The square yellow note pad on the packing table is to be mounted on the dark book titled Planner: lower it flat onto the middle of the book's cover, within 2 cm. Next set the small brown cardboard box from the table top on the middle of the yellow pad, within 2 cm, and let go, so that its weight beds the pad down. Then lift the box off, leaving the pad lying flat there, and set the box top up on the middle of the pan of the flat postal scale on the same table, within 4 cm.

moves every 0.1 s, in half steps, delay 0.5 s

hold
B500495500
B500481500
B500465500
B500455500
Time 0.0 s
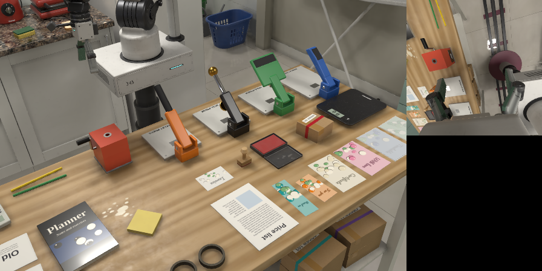C536 R389654569497599488450509586126e420535683

B500454500
B500463500
B500478500
hold
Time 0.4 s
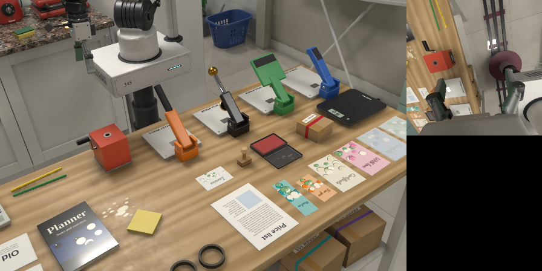C536 R383654565497599488450509586126e414535679

hold
hold
hold
hold
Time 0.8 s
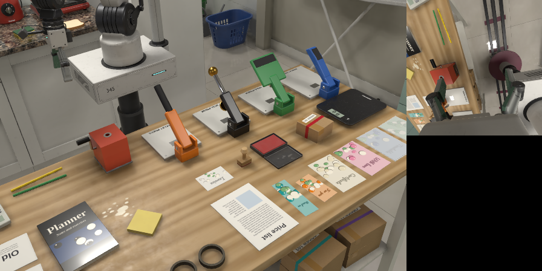C536 R369654555497599488450509586126e401535670

hold
R514508480498494502478
R529516457497486505500
R549524427494478510500
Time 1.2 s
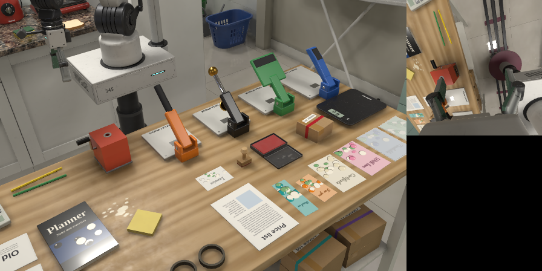C536 R370654556497599488450509586126e401535670

R561532408492474512500
R571536396490472512500
R574538391490472512500
R576538391489472513500
R574536393488472511500
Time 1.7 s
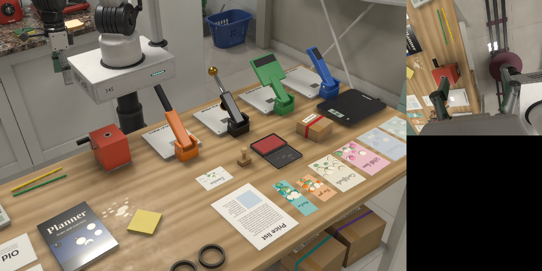C536 R374656550495599486444509582104e399535665

R576538391488474511500
R574538391488476511500
R576538391488478511500
R574536393488478511500
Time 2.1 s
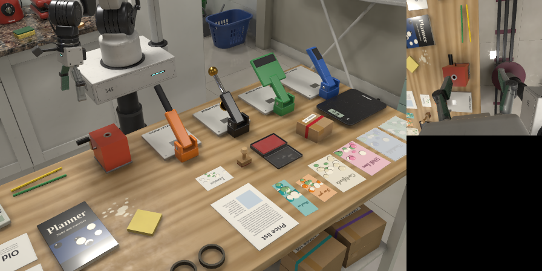C536 R386662531490597480430507571104e397535647

R574536391488478509500
R574538391488478509500
R574538391486480509500
R576538393486482509500
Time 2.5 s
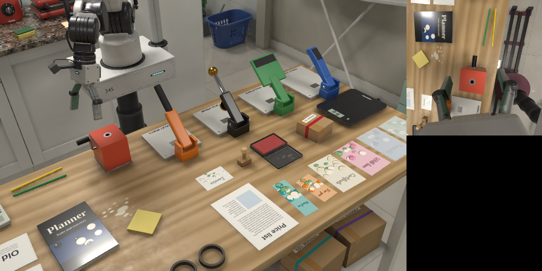C536 R399669513486595472420506560104e400538629

R576536393486482509500
R576536391486482509500
R574538391486482509500
R574540391486484509500
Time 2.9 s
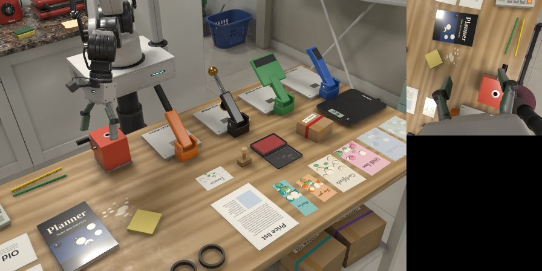C536 R412675494485592463413505549104e405544612

R572544394486484509500
R573548395486484509500
R563552408487486507500
R555556424489490507500
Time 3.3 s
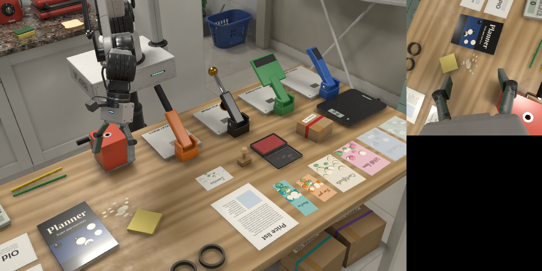C536 R425682475484588455408503539104e412553597

R536556449493492504500
R522550470
R508534488
hold
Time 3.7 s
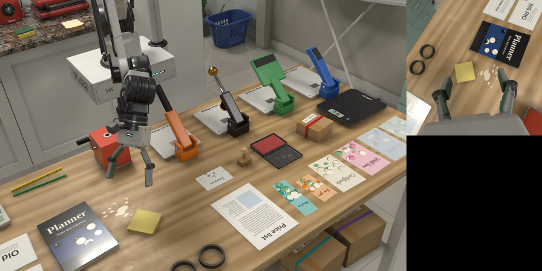C536 R438690458484583447405501531104e420565584

R500506500
hold
hold
R501520496
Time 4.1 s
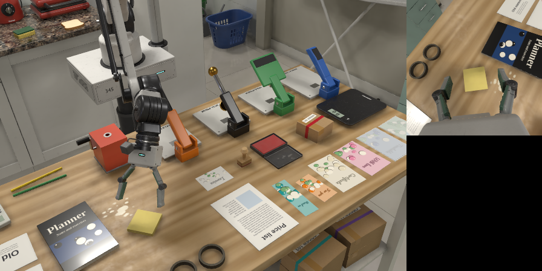C536 R443699451484581443404500527104e424573577

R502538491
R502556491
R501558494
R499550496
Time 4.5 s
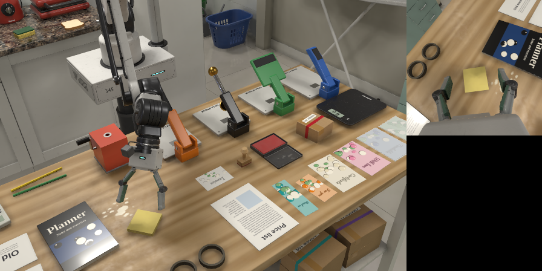C536 R443699451484581443404500527104e424573576

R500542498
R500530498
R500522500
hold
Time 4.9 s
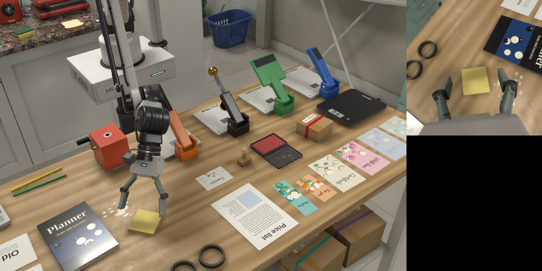C536 R443707449484581443404500527104e425579572

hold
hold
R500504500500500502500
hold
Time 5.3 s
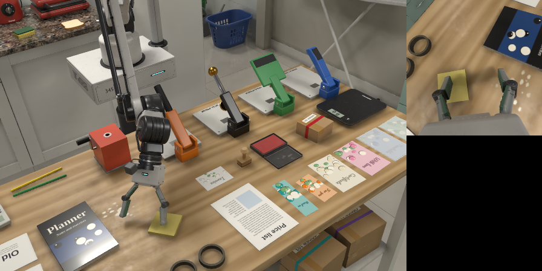C536 R443713449484581443404500527104e426582570

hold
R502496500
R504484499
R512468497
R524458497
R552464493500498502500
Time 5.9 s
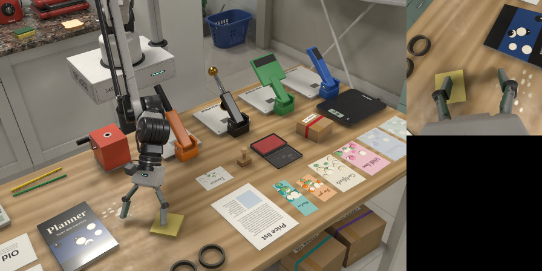C536 R443713449485581443404501528104e425582570

R575480487
R577504487498496502500
R561524490498498502500
R538536494
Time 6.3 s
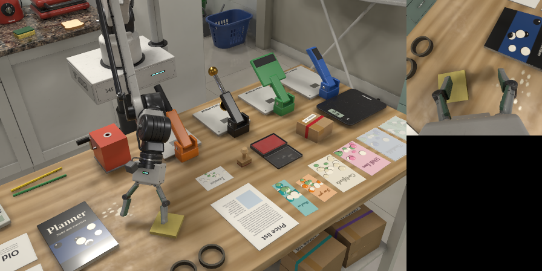C536 R445709449484581443404500527104e426580571

R518536498
R508530498
R502522500
R502514500
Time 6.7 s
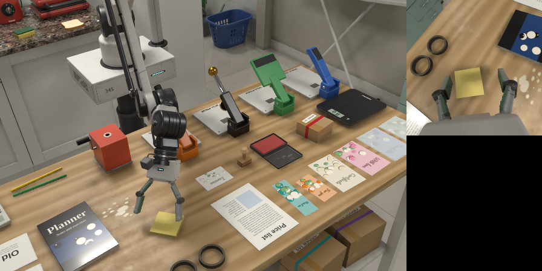C536 R456708447484580443403499526104e431583571

R500506500
hold
hold
R500500500500500500467
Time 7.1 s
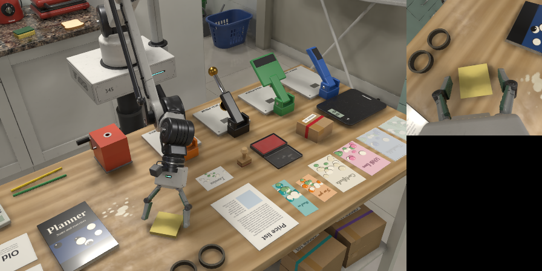C536 R459714447484580443403499526104e434587569

hold
hold
hold
hold
